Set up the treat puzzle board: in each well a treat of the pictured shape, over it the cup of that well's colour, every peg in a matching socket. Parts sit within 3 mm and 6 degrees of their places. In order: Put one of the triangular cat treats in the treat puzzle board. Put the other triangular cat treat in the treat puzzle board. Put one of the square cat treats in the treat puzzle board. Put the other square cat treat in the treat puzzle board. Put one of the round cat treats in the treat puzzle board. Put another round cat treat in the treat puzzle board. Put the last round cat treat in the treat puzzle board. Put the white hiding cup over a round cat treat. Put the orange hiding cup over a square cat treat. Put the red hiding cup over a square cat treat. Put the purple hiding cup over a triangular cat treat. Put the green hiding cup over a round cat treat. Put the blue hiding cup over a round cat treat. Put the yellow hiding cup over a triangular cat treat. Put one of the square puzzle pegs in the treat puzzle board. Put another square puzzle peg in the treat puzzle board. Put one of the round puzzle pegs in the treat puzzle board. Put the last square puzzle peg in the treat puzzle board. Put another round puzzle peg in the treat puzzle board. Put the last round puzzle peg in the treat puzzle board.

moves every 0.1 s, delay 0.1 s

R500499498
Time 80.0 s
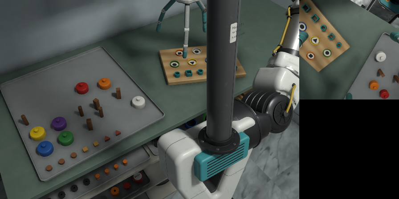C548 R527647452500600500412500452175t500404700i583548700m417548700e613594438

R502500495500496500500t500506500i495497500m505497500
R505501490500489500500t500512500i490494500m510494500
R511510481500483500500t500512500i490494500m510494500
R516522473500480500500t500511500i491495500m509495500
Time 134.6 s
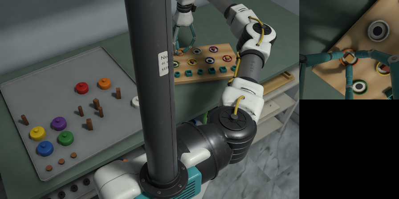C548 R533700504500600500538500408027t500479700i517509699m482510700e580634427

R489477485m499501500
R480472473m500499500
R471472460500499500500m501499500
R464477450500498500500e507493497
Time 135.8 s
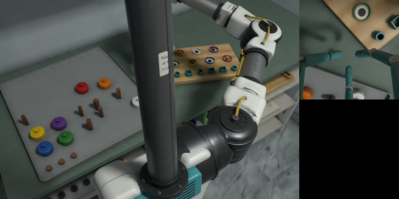C548 R503688464500600501543501410030t500479700i518511700m481511700e581631427

R457499441
R456499441499497500500
R456499441
R456499441499498500500
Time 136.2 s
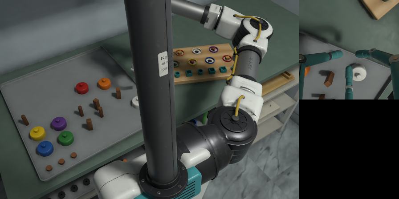C548 R490688448500600501545501411030t500479700i518511700m481511700e576630429

R457499441499498500500
R457499441500497501500
R456499441e455497509
R456499440500497500500e451496508
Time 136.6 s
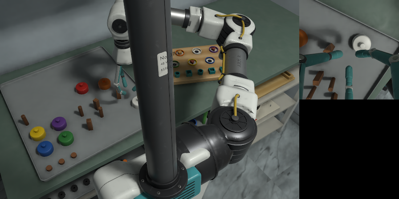C548 R476688430500600500547500412030t500479700i518511700m481511700e563630433

R456498440e447495506
R456498441499497500500
R457499441
R457500441499498500500
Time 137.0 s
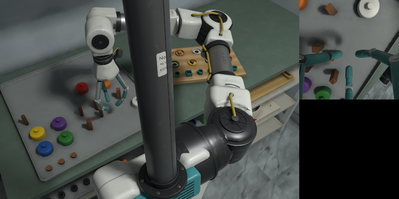C548 R462688411500600501550500413030t500479700i518511700m481511700e545628436

R457501441500498500500
R456503441500497501500
R457507442
R459511445500498501500
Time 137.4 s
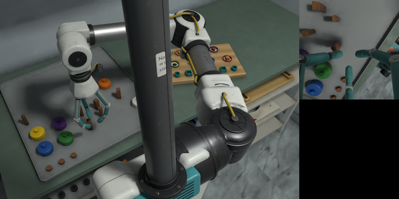C548 R446689390500600500553500415030t500479700i518511700m481511700e519627433

R465516452500498500500
R472519461
R482519474
R490516485500499501500
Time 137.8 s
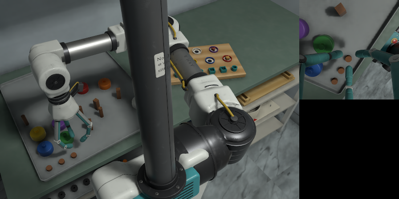C548 R435694376501600500554500416030t500479700i518511700m481511700e504629428

R496510493
hold
hold
hold
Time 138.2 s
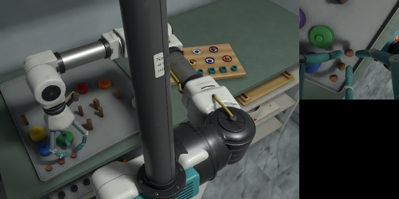C548 R433698374500600500555500416030t500479700i518511700m481511700e503631428

hold
R501507498
R501514497
R501519497
R501519498
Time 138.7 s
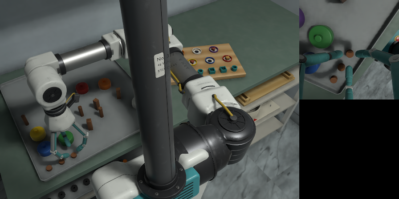C548 R433700373500600500555500416030t500479700i518511700m481511700e503633428

R500516499
R500511499t500503500i497499500m503499500
R499507499t500506500i496498500m505498500
Ri496498500m505498500
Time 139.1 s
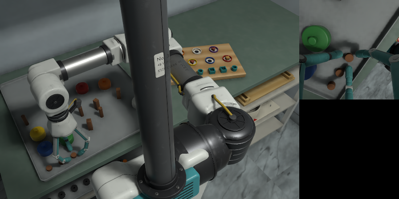C548 R433705373500600500555500416027t500480700i517510700m482510700e503635428

Rt500506500i496497500m504497500
Rt500506500i496497500m504497500
R500500498t500506500i496497500m504497500
Rt500502499i498499499m502499499
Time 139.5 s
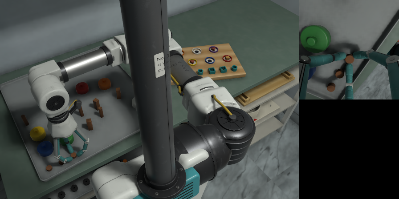C548 R433706373500600500555500416016t500487700i513508700m487508700e503636428

Rt500504498i495497498m505497498
R500500499
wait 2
R500493500
R502485502
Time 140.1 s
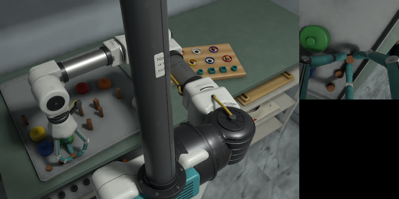C548 R433706373500600500555500416015t500488699i513508700m487507700e503636428

R509473510
R518465519
R529464531e543481515
R538468541e556484517
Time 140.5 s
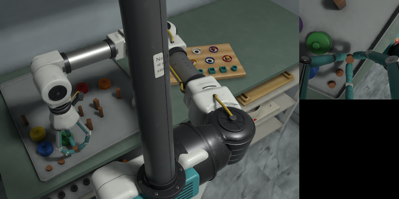C548 R438697379499600500555501416015t500488699i513507700m488507700e510631431

R543476548e565490516
R547483551e569496513
R548490553500500499500e570500509
R549494553
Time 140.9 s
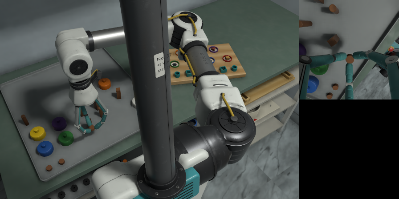C548 R453691395499600500555501416015t500488699i513507700m488507700e531628435

R548497553
R549499553
R549499554
R549499554
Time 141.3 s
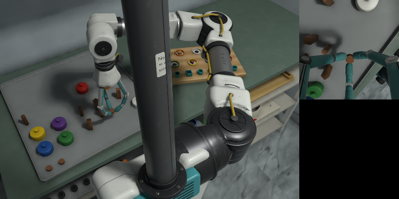C548 R468690412499600500555500416015t500488699i513507700m488507700e554630435

R549499554
R548499554
R549499554e552502484
R549499554e547500483
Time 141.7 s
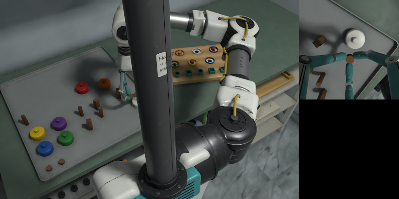C548 R484690430500600500555500416015t500488699i513507700m488507700e572631431

R549499554
R549498554
R549499553
R549499554
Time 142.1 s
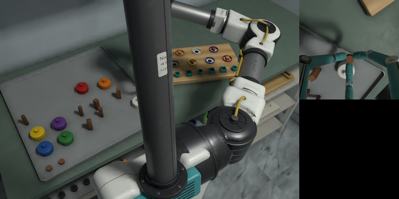C548 R500690448500600500555500416015t500488699i513507700m488507700e585632425

R549499554
R549499554
R549499553
R549499554e511498493
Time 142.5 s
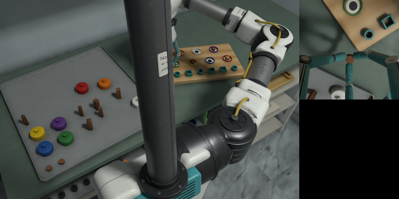C548 R514690463500600499555500416015t500488699i513507700m488507700e591632422

R549499554
R549498554
R549499553
R548501553
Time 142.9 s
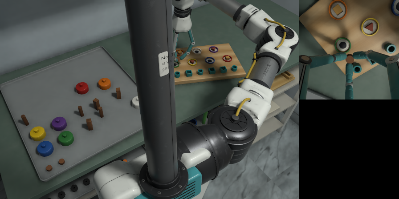C548 R530691481500600499555500416015t500488699i513507700m488507700e594632420

R548504553
R546507551
R541511545
R534514536
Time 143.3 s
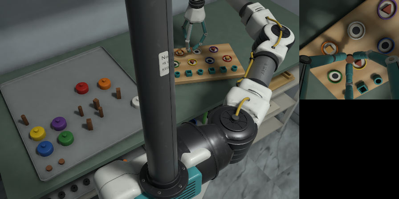C548 R547693500499600499555500416015t500488699i513507700m488507700e590632422

R523515523
R513513513
R505509505
hold
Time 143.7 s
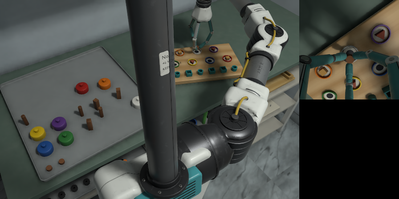C548 R553698507500600500555500416015t500488699i513507700m488507700e588633424

hold
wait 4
R499497498
hold
hold
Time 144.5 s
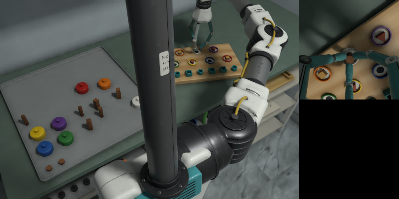C548 R553698507500600500555500416015t500488699i513507700m488507700e588633424

R499500497500499500500
R499503497
R499505497
R499505497t500502500i496498499m504498499
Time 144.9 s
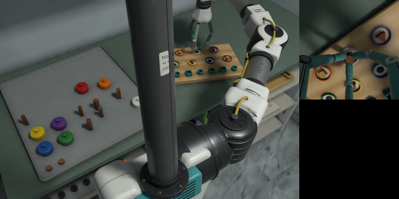C548 R553699507500600500555500417015t500488699i513507700m488507700e588634424

R499504498t500501500i499499500m501499500
R500502498t500499500i501500500m499500500
Ri501501500m499501500
Rt500498500i502501500m498501500
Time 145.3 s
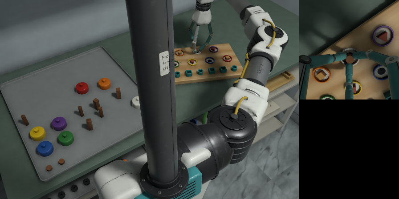C548 R553701507500600500556500417017t500487700i513508700m487508700e588634424

Rt500497500i502501500m498502500
Rt500496500i503502500m496502500
R499499498t500495500i502501500m496503500
Rt500495500m495503500
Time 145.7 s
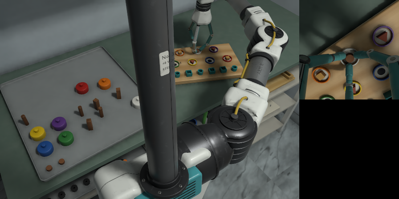C548 R553701506500600500555500417020t500485699i515509700m485509699e588634424

R499498498
R498493498t500497500m496502501
R496486495t500497500i503502500m495502501
R488477486t500498500m498500500
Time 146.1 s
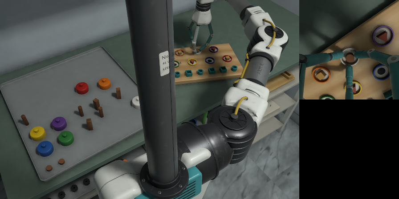C548 R553700506500600500556500417028t500480699i516509700m481511700e588634424

R478471474i502501500m501499500
R467472462e511492493
R459476454
R455483448
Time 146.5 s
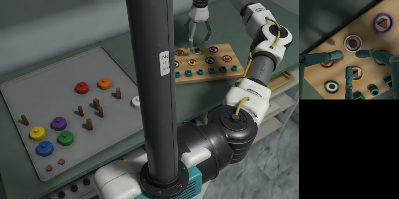C548 R545692499500600501556501417030t500478699i519511700m481511700e592631421

R452488446
R451493445
R451495444
R451497444
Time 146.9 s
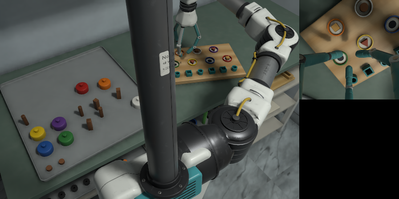C548 R530689482500600501555501417030t500478699i519511700m481511700e593631420

R451498444e492500505
R451499444e489499507
R451498444
R450499444
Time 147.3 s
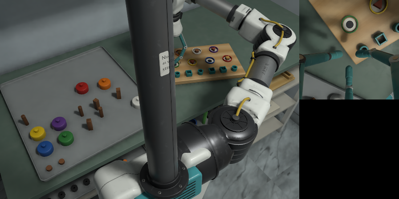C548 R514688465500600501555501417030t500478699i519511700m481511700e590631422

R451498445
R451499444
R451499444
R451499444e464499515
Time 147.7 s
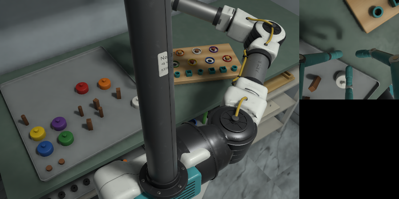C548 R498688448500600501555500417030t500478699i519511700m481511700e582631427

R451499445e461497515
R451499445e459495514
R451499445
R450498444
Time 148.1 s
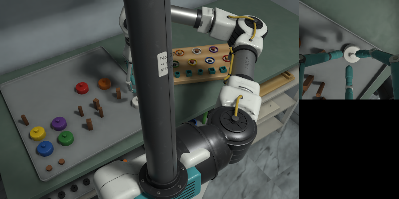C548 R483688430500600500556500417030t500478699i519511700m481511700e567629432

R451498444
R451499444
R451499445
R451499444
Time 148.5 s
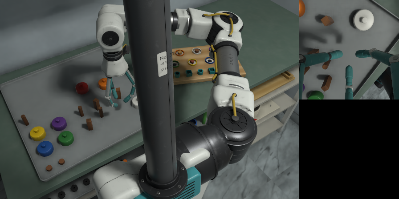C548 R469688415500600500555500417030t500478699i519511700m481511700e553628435

R451499444
R451499444e435495495
R451499445e435494491
R451501445
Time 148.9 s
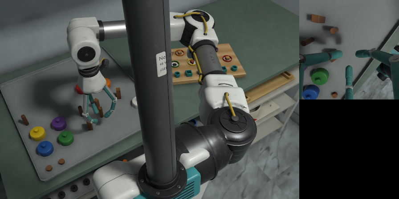C548 R453688398500600500556500417030t500478699i519511700m481511700e531627435

R451503445
R452507446
R454511448
R460517454
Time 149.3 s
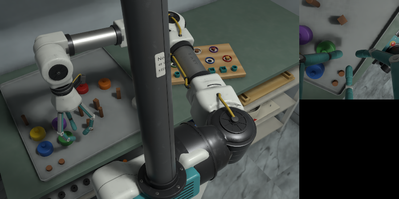C548 R435690379501600500556500417030t500478699i519511700m481511700e504626428

R469520463
R480520475
R489516486
R495510493
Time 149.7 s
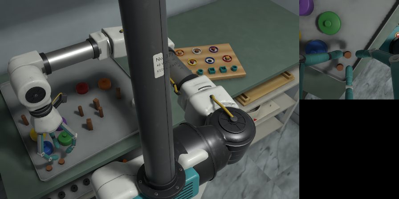C548 R425696368501600500555500417030t500478699i519511700m481511700e493629423

hold
hold
hold
R500500499
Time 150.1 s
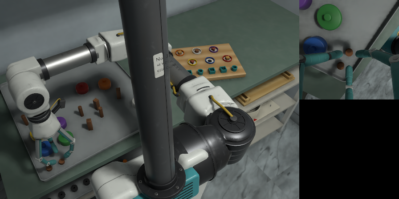C548 R424698367500600500555500417030t500478699i519511700m481511700e493630423

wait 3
R500500499
hold
hold
R500506500
R500512500
R500518500
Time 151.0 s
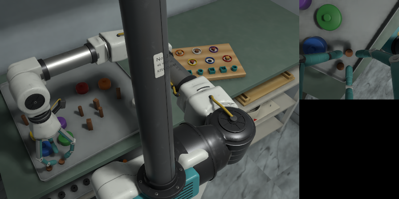C548 R425699367500600500555500417030t500478699i519511700m481511700e493631423

R500518499
R500515499
R500511499t500502500i497498500m503498500
R500507499t500504500i495497500m505497500
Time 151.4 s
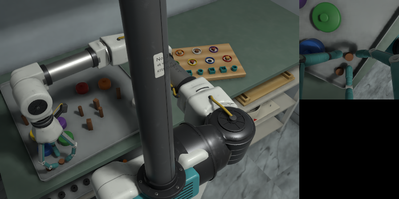C548 R425705367500600500556500417030t500478699i519511700m481511700e493634423

R500504499t500504500
Rt500504500i495497500m505497500
Rt500504500i495497500m505497500
Rt500504500i495497500m505497500
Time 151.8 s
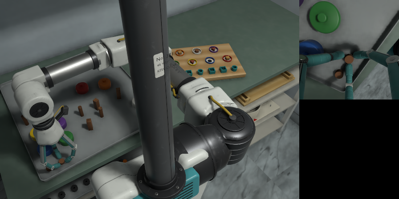C548 R425706368500600500556500417018t500483699i513507700m487507700e494634423

Rt500501500i498499499m502499499
Rt500503499i495497498m505497498
hold
R499498499
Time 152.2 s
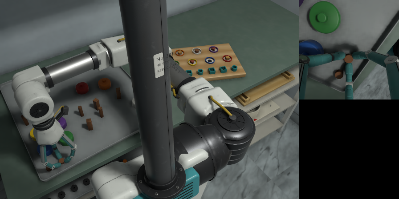C548 R425706368500600500556500417015t500484699i512507700m488506700e494634423

R500492499
R502484501m505498498
R511473509
R522465519
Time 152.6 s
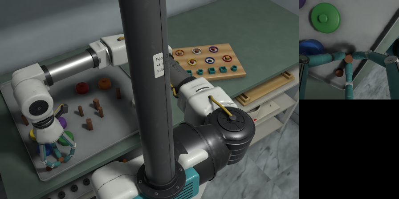C548 R425704368500600500556500417015t500485699i512507700m489506700e494633423

R536465530
R545468538
R552477544
R555484547
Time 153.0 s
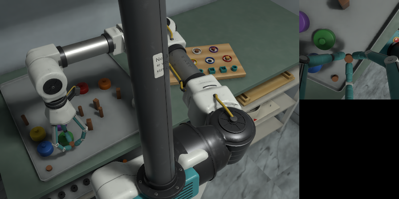C548 R436693378499600500556500417015t500485699i512506700m489506699e505628429

R557491548
R557495548
R557498548
R557499548e579503502
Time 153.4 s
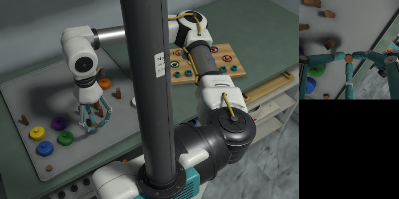C548 R457690396499600500556500417015t500485699i512506700m489506699e536628436

R557499548m503497499
R558499548
R558499549
R558499549
